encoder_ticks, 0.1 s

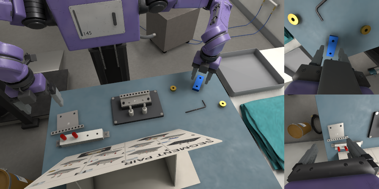R joints 145 50 43 116 -33 -92 73, 440 -222 1041, 0 0 -100, -5 100 0, 94. L joints 148 99 33 128 -55 -118 34, 371 380 944, -1 0 -100, -62 -78 0, 50. Torso joints 744. Base. Camera 817 40 1537, -57 10 -81, 21 98 -2
3695,2615,2540,3371,1668,1007,2879,94,3737,3172,2428,3501,1422,701,2438,50,744,0,0,2048

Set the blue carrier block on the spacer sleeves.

3695,2615,2540,3371,1668,1007,2879,94,3733,3178,2420,3502,1406,710,2431,50,743,0,0,2048
